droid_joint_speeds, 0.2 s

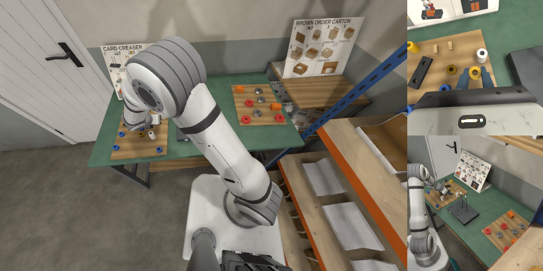R joints -63 34 109 -71 36 -61, 437 460 63, 65 3 -76, 6 -100 1, 27. Torso joints 449. Base. Camera -8 157 646, 53 5 -85, 9 -100 0

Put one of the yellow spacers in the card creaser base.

[0.13, -0.49, 0.22, 0.27, 0.02, -0.47, 1.00, 0.000, 0.000, 0.000, 0.00]
